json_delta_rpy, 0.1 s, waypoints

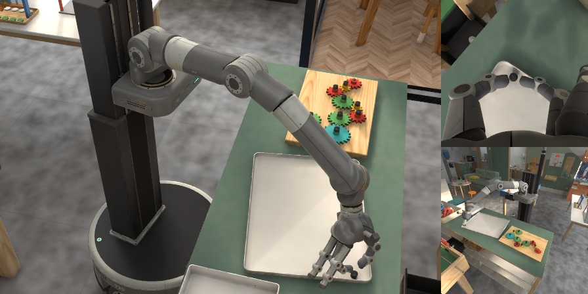R 863 -254 39, 30 -28 -91, -63 -78 4, 19, tips 0 -22 158, 30 125 157, 0 20 160, -30 122 159. Base. Camera 950 -1252 1350, -34 66 -67, 89 46 0

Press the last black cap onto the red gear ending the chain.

{"arm": {"position": {"x": 1.1, "y": -0.2, "z": -19.0}, "rotation": {"roll": 0.0, "pitch": -0.1, "yaw": 0.0}, "thumb": {"thumb_x": 0.0, "thumb_y": 0.5, "thumb_z": 0.1}, "index": {"index_x": 0.0, "index_y": -0.1, "index_z": 0.1}, "middle": {"middle_x": 0.0, "middle_y": -0.7, "middle_z": -0.1}, "ring": {"ring_x": 0.0, "ring_y": 3.0, "ring_z": -2.9}}, "base": {"forward": 0.2, "left": 0.0, "turn_left": 0.0}}
